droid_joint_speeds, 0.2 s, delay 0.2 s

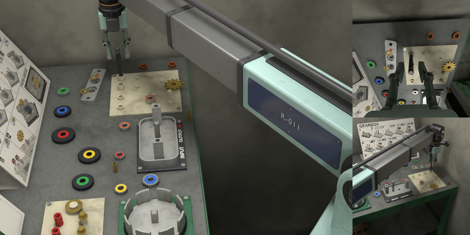R joints 22 89 223 212 0 -89 30, 878 -340 97, 0 0 -100, -80 -61 0, 35. Torso joints 715. Base. Camera -43 654 934, 47 -63 -62, -83 -56 -5

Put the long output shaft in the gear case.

[0.00, 0.00, 0.000, 0.000, 0.00, 0.00, 0.00, 1.00, 0.000, 0.000, 0.000, 0.00]
